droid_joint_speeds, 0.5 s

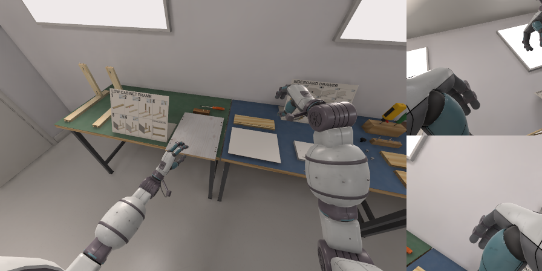R joints 25 25 6 124 21 -66 13, 699 -330 1160, 59 5 -81, 81 -4 59, 59, tips 22 18 153, 33 98 155, 9 98 154. L joints 7 27 -21 94 3 30 28, 627 132 882, 78 -56 -30, -30 9 -95, 50, tips 22 -23 154, 34 -93 154, 9 -94 155. Torso joints 556. Base. Head 2 46. Camera 125 3 1537, 70 3 -72, 4 -100 0

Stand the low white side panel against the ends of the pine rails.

[0.00, 0.00, 0.00, 0.01, 0.00, 0.00, 0.00, 0.49, 0.000, -0.003, 0.000, 0.002, 0.002, 0.000, 0.000, 0.003, -0.001, 0.20, -0.28, -0.03, -0.80, -0.10, 1.05, -0.18, 0.58, 0.000, 0.000, 0.000, 0.000, 0.000, 0.000, 0.000, 0.000, 0.000, 0.000, 0.000, 0.000, 0.000, 0.00, 0.00]
